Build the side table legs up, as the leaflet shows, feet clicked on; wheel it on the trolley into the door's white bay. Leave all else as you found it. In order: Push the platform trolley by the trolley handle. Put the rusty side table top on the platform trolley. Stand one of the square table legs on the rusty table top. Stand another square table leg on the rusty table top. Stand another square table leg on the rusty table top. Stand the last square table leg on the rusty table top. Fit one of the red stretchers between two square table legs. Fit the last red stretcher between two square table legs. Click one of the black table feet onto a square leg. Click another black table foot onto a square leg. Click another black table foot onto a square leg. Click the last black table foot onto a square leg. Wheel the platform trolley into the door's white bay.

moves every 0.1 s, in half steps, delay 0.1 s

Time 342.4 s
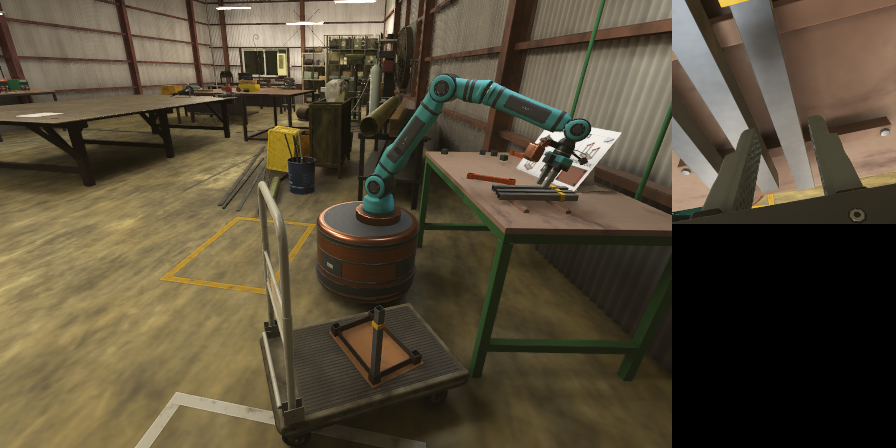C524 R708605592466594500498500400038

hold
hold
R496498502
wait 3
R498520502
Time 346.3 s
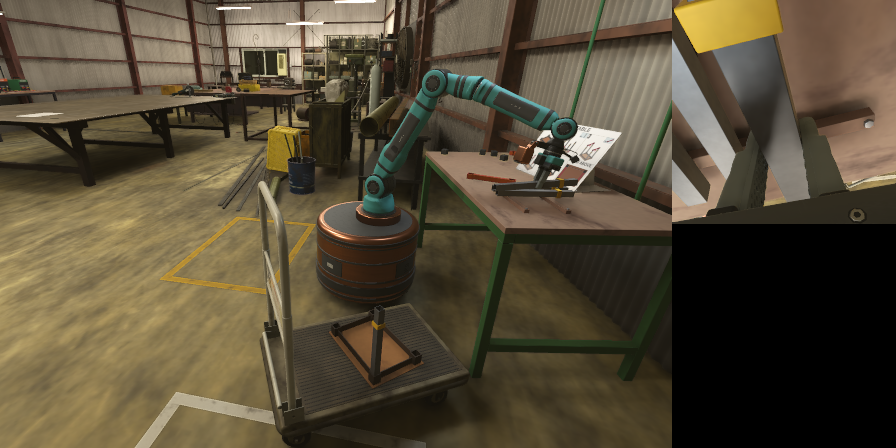C524 R698604586477597492499492400025

R393468441476500466500
R393474442476502466500
R393480441475502465500
R394488440479502463500
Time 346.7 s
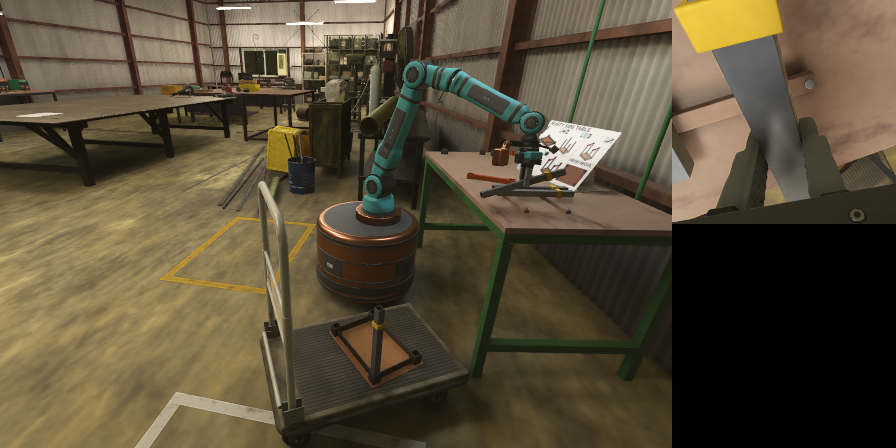C524 R677600574501597476495476403025

R393496438480504461500
R395508437483506461500
R396518438484510459500
R400530438487512461500
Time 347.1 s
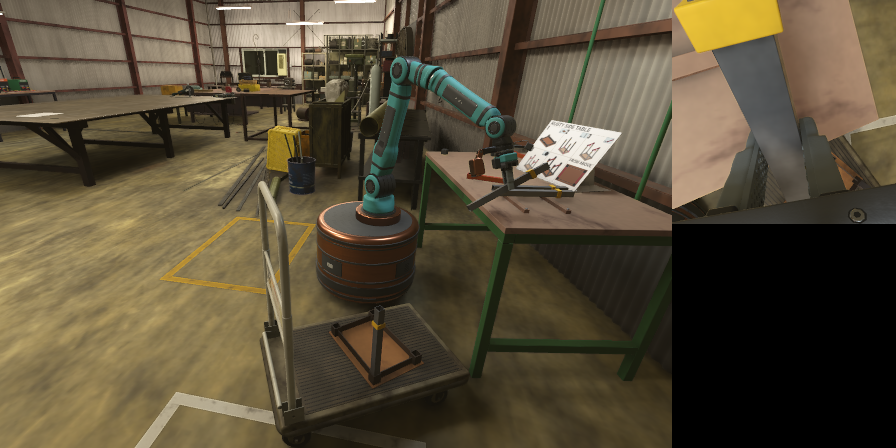C524 R660601564522592466487469406025

R403540439490514461500
R410548439493516467500
R413556441494518468500
R419560443496518474500
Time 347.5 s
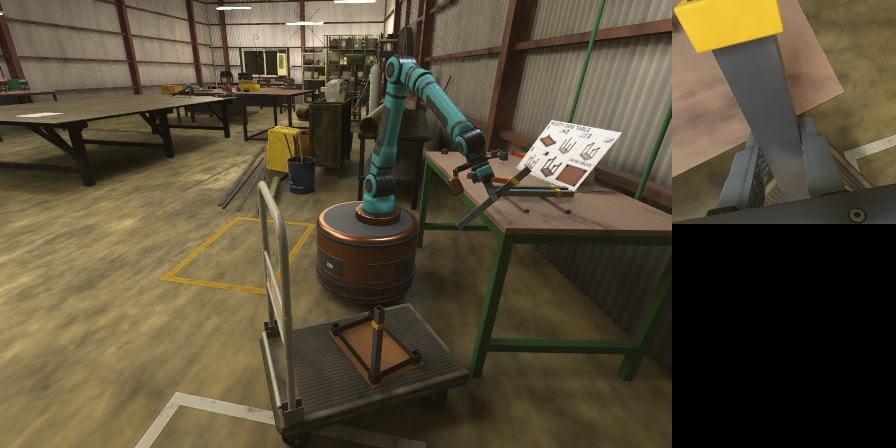C524 R643609552540582459471469410025

R419564443498518475500
R422570444499518477500
R423574444501520478500
R425578445500520478500
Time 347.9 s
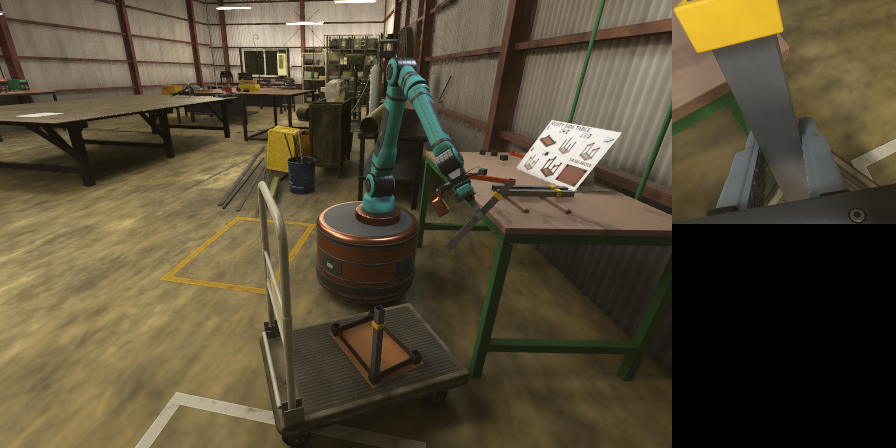C524 R627624540548574453455475415025

R425580445502520478500
R425582446501520478500
R426584447501520478500
R426584449498520479500
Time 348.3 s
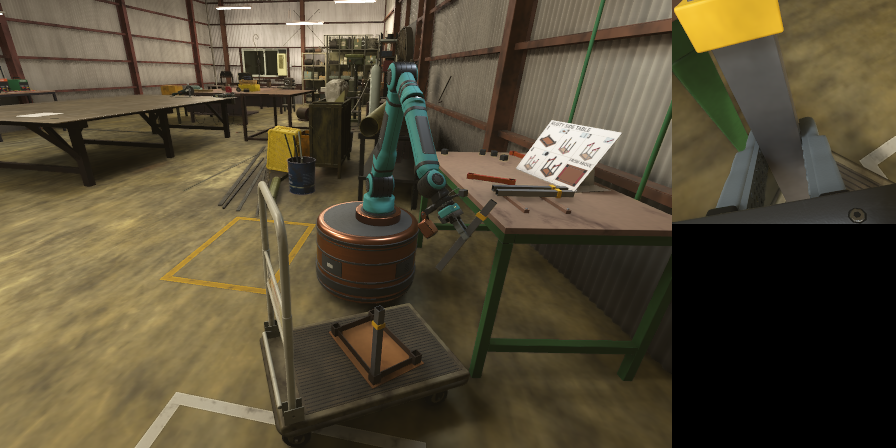C524 R614640530552567447441483421025

R426584447497520480500
R426584449495520481500
R427586449494522481500
R427588450492522480500
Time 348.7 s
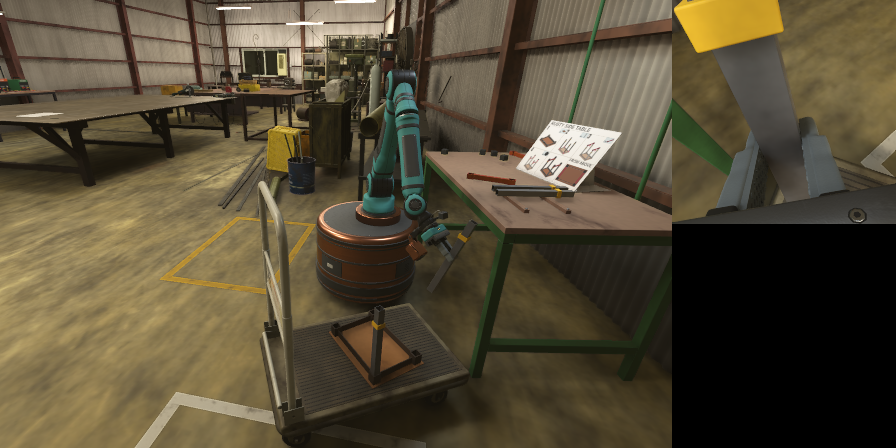C524 R602654521553560440432489428025

R431588450492522480500
R432590450488522478500
R432590451487524478500
R434592454484524479500
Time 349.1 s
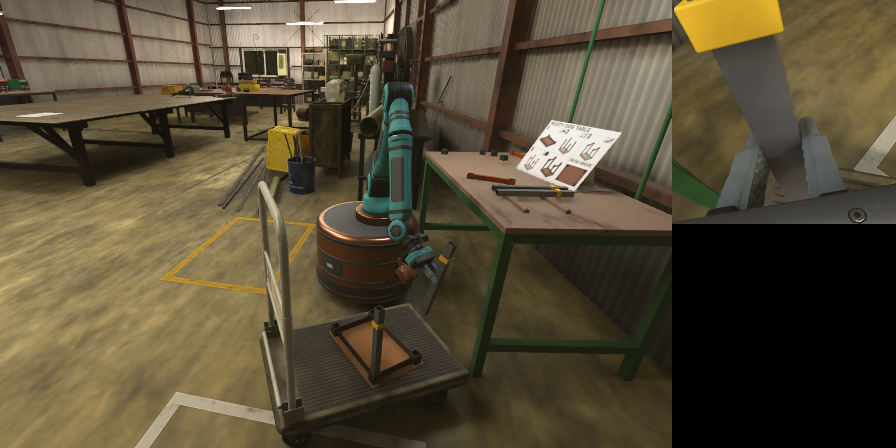C524 R589672511551549430421495439025

R440594457483522480500
R452594467485518483500
R466590479489512488500
R485576491494506494500
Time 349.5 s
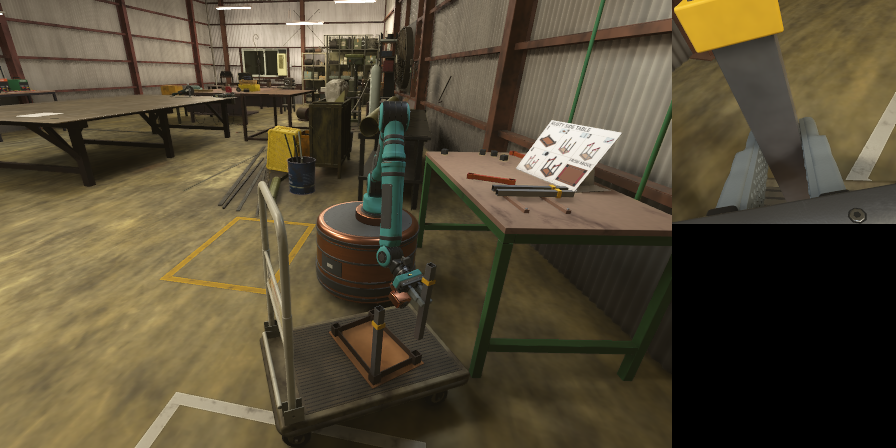C524 R578692503546535419413500450025

R497558498
R500532500
hold
hold
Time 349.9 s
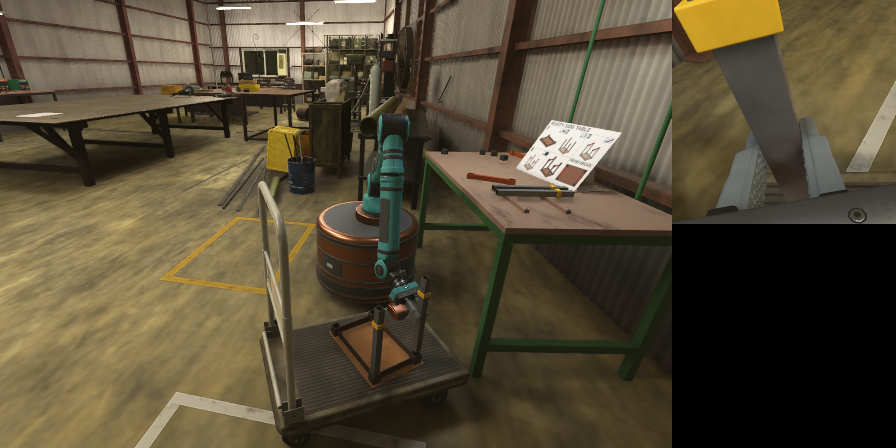C524 R578700503546534418413500451025

hold
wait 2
R502496501
hold
hold
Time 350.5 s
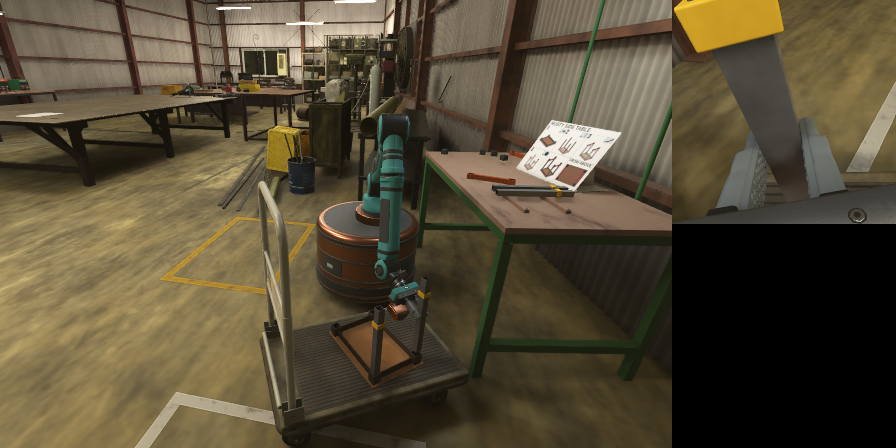C524 R578700503546534418413500451025

hold
R497504501
R498512499
R498516499
R498516499
